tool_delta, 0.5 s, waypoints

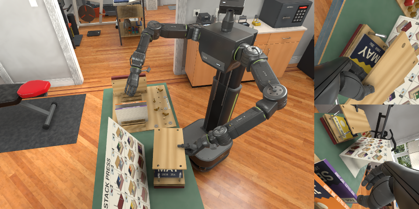R -162 696 859, -39 92 -9, 9 -6 -99, 19, tips 12 23 104, 18 54 105, 4 55 105, -10 55 102, -24 56 92. L 92 762 529, -98 -8 16, 12 -97 21, 0, tips 13 -33 104, 17 -46 106, 3 -45 104, -10 -44 101, -22 -42 92. Base. Camera 922, -1 68 74, 100 2 0

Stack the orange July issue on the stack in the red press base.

R511488557499487489501t500499500i500500500m500500500r500500499l500500500 L505492499503504496500t499472485i499519491m501506497r501502500l500500500 B500500500
